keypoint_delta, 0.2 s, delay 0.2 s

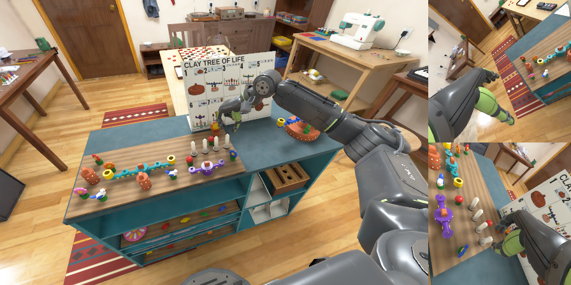R 54 416 495, 1 100 1, -86 0 51, 30, tips 15 24 124, 24 69 125, 7 70 125, -10 40 66, -22 39 60. L -486 270 138, 0 100 1, 30 1 -95, 96, tips 15 12 123, 21 -106 124, 4 -106 125, -13 -107 122, -28 -104 102. Base. Camera 534, 0 71 71, 100 0 0

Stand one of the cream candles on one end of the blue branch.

R499505499494501503502501498t500500500i500500500m500500500r500500500l500500500 L500499500 B500500500
